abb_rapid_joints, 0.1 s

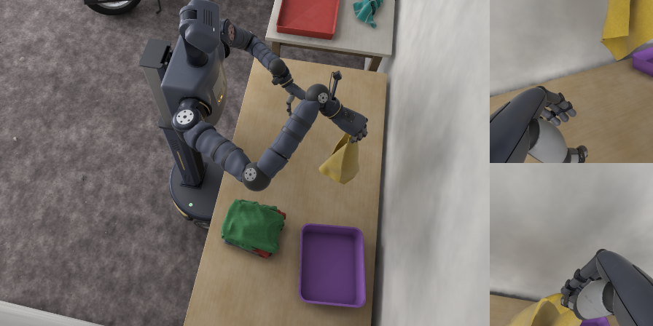R joints 99 35 -66 93 53 -94 68, 641 -168 1262, 26 8 -96, 93 -29 23, 0, tips 14 37 125, 21 49 125, 3 52 126, -13 47 122, -27 49 110. L joints 13 41 -33 135 28 -64 62, 436 81 948, 8 -53 -84, -99 6 -13, 46, tips 15 -16 124, 21 -78 126, 4 -77 125, -13 -78 122, -27 -80 109. Torso joints 720. Base. Camera 441 -902 2382, -11 44 -89, 98 21 -2
T_ROB_R: MoveAbsJ [99.3,35.0,-66.3,93.3,53.1,-94.1,67.9], vmax, fine, tool0;
T_ROB_R: g_MoveTo 0.0;
T_ROB_R: Set_thumb [14.4,36.9,124.9];
T_ROB_R: Set_index [20.9,49.3,125.3];
T_ROB_R: Set_middle [3.5,51.8,126.2];
T_ROB_R: Set_ring [-12.8,47.4,121.8];
T_ROB_R: Set_little [-27.2,48.8,109.7];
T_ROB_L: MoveAbsJ [13.3,41.0,-32.8,135.3,27.6,-64.2,62.0], vmax, fine, tool0;
T_ROB_L: g_MoveTo 46.0;
T_ROB_L: Set_thumb [15.0,-16.3,124.4];
T_ROB_L: Set_index [21.1,-77.5,125.6];
T_ROB_L: Set_middle [3.9,-77.1,125.0];
T_ROB_L: Set_ring [-12.7,-77.6,121.9];
T_ROB_L: Set_little [-27.4,-79.7,109.3];
Set_torso [719.8];
Set_base [0.0,0.0,0.0];

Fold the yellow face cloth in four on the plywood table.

T_ROB_R: MoveAbsJ [99.3,32.5,-66.6,92.3,52.8,-97.5,72.9], vmax, fine, tool0;
T_ROB_R: Set_thumb [19.4,74.2,105.3];
T_ROB_R: Set_index [18.8,28.6,115.0];
T_ROB_R: Set_middle [4.8,40.3,120.0];
T_ROB_R: Set_ring [-12.8,48.0,121.7];
T_ROB_R: Set_little [-27.1,49.7,109.6];
T_ROB_L: MoveAbsJ [11.0,39.0,-31.3,135.6,24.6,-64.2,66.0], vmax, fine, tool0;
T_ROB_L: g_MoveTo 46.1;
T_ROB_L: Set_thumb [15.1,-16.2,124.4];
T_ROB_L: Set_index [21.0,-77.6,125.5];
T_ROB_L: Set_ring [-12.7,-77.7,121.8];
T_ROB_L: Set_little [-27.4,-79.9,109.3];
